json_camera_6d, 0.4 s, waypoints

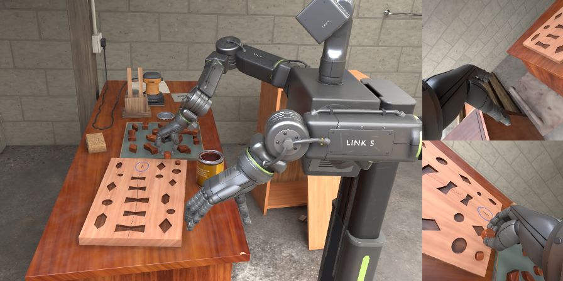R -144 39 1360, -4 89 45, -99 -8 6, 18, tips 13 24 104, 20 54 105, 6 54 105, -8 36 47, -18 35 43. L 14 140 732, -4 90 44, 100 3 3, 81, tips 13 10 103, 18 -89 104, 3 -90 105, -11 -90 102, -24 -88 86. Base. Camera 720, 4 -90 -44
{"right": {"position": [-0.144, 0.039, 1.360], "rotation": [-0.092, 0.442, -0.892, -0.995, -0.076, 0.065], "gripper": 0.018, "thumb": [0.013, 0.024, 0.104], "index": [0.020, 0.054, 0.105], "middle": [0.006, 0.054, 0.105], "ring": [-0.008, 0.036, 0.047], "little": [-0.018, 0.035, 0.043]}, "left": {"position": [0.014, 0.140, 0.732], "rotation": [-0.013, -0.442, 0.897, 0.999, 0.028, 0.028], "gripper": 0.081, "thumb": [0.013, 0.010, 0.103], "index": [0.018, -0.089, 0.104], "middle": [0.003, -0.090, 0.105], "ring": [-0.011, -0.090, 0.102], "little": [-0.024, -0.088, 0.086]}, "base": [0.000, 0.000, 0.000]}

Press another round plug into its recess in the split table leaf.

{"right": {"position": [-0.118, 0.119, 1.203], "rotation": [0.031, 0.442, -0.897, -0.999, -0.024, -0.047], "gripper": 0.003, "thumb": [0.013, 0.034, 0.102], "index": [0.019, 0.050, 0.104], "middle": [0.005, 0.049, 0.103], "ring": [-0.008, 0.035, 0.048], "little": [-0.018, 0.034, 0.043]}, "left": {"position": [0.014, 0.141, 0.731], "rotation": [-0.013, -0.444, 0.896, 0.999, 0.029, 0.028], "gripper": 0.081, "thumb": [0.013, 0.010, 0.103], "index": [0.018, -0.089, 0.104], "middle": [0.003, -0.090, 0.105], "ring": [-0.011, -0.090, 0.102], "little": [-0.024, -0.088, 0.086]}, "base": [0.000, 0.000, 0.000]}
